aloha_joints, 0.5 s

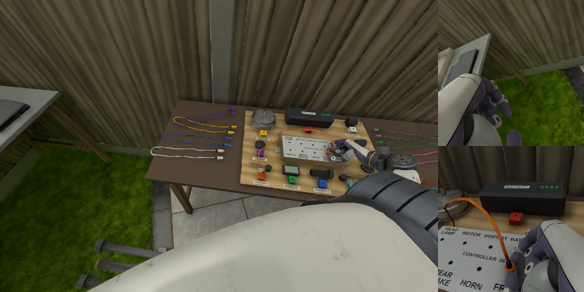R joints -30 33 52 77 100 -63 -22, 305 -608 862, 40 58 -71, 85 -52 5, 2, tips 15 35 106, 18 58 108, 6 46 62, -10 44 55, -22 42 50. L joints -19 63 51 125 73 -92 12, 390 469 1137, 0 0 -100, -100 1 0, 10, tips 17 -29 107, 18 -65 108, 6 -43 74, -10 -40 66, -21 -40 59. Torso joints 773. Base. Head -22 55. Camera 117 -27 1474, 53 -22 -82, -38 -93 0
[-0.325, 1.096, 0.889, 2.177, 1.282, -1.607, 0.211, 0.10, 0.017, -0.029, 0.107, 0.018, -0.065, 0.108, 0.006, -0.043, 0.074, -0.010, -0.040, 0.066, -0.021, -0.040, 0.059, -0.528, 0.577, 0.915, 1.351, 1.741, -1.094, -0.386, 0.02, 0.015, 0.035, 0.106, 0.018, 0.058, 0.108, 0.006, 0.046, 0.062, -0.010, 0.044, 0.055, -0.022, 0.042, 0.050, 0.773, 0.000, 0.000, 0.000, -0.387, 0.959]

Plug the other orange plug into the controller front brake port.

[-0.325, 1.095, 0.889, 2.177, 1.281, -1.606, 0.211, 0.10, 0.017, -0.029, 0.107, 0.017, -0.064, 0.108, 0.006, -0.043, 0.074, -0.010, -0.040, 0.066, -0.021, -0.040, 0.059, -0.526, 0.577, 0.915, 1.349, 1.742, -1.095, -0.389, 0.09, 0.016, 0.031, 0.107, 0.018, 0.062, 0.108, 0.006, 0.046, 0.062, -0.010, 0.043, 0.055, -0.022, 0.043, 0.051, 0.773, 0.000, 0.000, 0.000, -0.387, 0.959]
